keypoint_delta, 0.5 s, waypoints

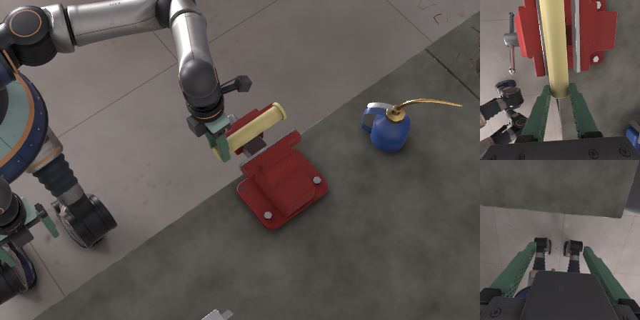R -417 1233 444, 0 100 0, -80 0 -60, 80. L -78 1278 660, 11 99 -10, 60 -14 -79, 30. Camera 2232, -3 90 45, 100 3 0

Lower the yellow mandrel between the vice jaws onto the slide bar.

R500500500 L509527493484504522519496476
